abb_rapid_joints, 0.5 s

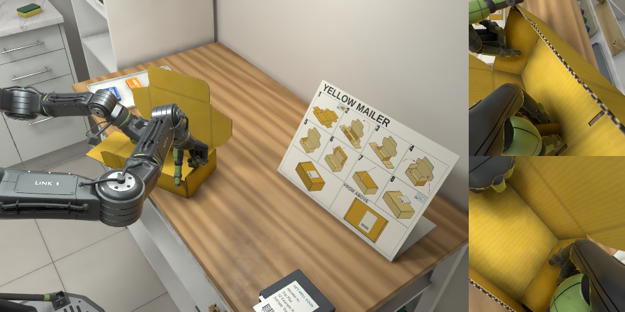R joints 75 29 -82 78 62 -71 17, 571 -140 917, -16 -29 -94, 83 48 -29, 69, tips 15 -14 123, 13 96 126, 6 44 74, -10 40 66, -21 39 60. L joints 44 22 -54 94 33 -66 -18, 545 54 880, 35 25 -90, -45 89 7, 3, tips 17 -32 125, 21 -48 125, 4 -52 124, -12 -47 121, -27 -49 109. Torso joints 461. Base. Camera 170 -977 1761, 42 64 -65, 83 -55 0
T_ROB_R: MoveAbsJ [75.2,28.7,-82.4,78.3,62.4,-71.3,16.8], vmax, fine, tool0;
T_ROB_R: g_MoveTo 68.5;
T_ROB_R: Set_thumb [15.0,-13.5,122.5];
T_ROB_R: Set_index [13.4,96.3,126.0];
T_ROB_R: Set_middle [6.0,43.6,74.2];
T_ROB_R: Set_ring [-9.5,40.2,65.8];
T_ROB_R: Set_little [-21.5,39.5,59.7];
T_ROB_L: MoveAbsJ [44.3,22.1,-54.2,93.9,32.9,-66.2,-18.2], vmax, fine, tool0;
T_ROB_L: g_MoveTo 2.7;
T_ROB_L: Set_thumb [16.6,-32.3,125.5];
T_ROB_L: Set_index [21.1,-48.2,124.7];
T_ROB_L: Set_middle [4.2,-51.7,124.3];
T_ROB_L: Set_ring [-11.9,-47.0,120.9];
T_ROB_L: Set_little [-27.1,-48.9,108.7];
Set_torso [461.3];
Set_base [0.0,0.0,0.0];

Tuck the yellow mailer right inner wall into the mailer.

T_ROB_R: MoveAbsJ [78.5,24.4,-87.7,78.7,56.0,-77.3,21.7], vmax, fine, tool0;
T_ROB_R: g_MoveTo 66.2;
T_ROB_R: Set_thumb [14.9,-10.7,123.5];
T_ROB_R: Set_index [14.6,98.5,125.1];
T_ROB_R: Set_middle [6.2,43.4,74.9];
T_ROB_R: Set_ring [-9.6,39.7,66.1];
T_ROB_R: Set_little [-21.0,38.6,58.8];
T_ROB_L: MoveAbsJ [43.3,22.2,-55.1,91.9,33.0,-65.3,-19.1], vmax, fine, tool0;
T_ROB_L: g_MoveTo 0.0;
T_ROB_L: Set_thumb [16.6,-50.8,119.7];
T_ROB_L: Set_index [20.8,-42.8,122.5];
T_ROB_L: Set_middle [4.6,-51.8,123.8];
T_ROB_L: Set_ring [-11.9,-47.1,120.9];
T_ROB_L: Set_little [-27.3,-49.0,108.7];
